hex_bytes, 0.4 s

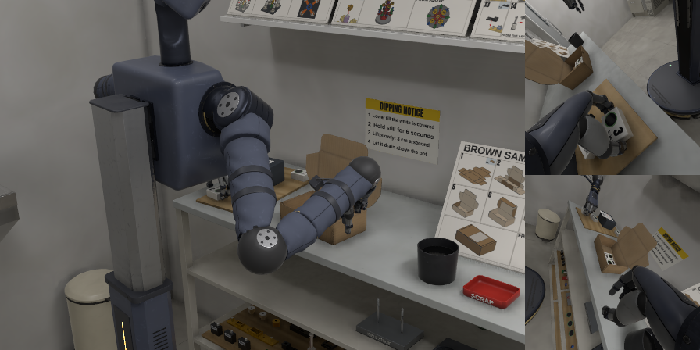R 171 715 1528, 0 99 14, -7 -14 99, 12, tips 16 28 125, 15 66 125, 7 44 74, -10 40 66, -21 39 60. L -182 847 2087, 0 100 0, -65 0 76, 53, tips 15 -11 124, 24 -79 125, 6 -79 125, -10 -40 62, -21 -39 56. Base. Camera 878, -2 36 93, 100 4 0

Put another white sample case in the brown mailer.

800800800800800800DD88008008008008008008008008008008008008008008007CB7134B57FC7FD6F499E8008008008008008008008008008027FB7DA7FB7F97DF800800800
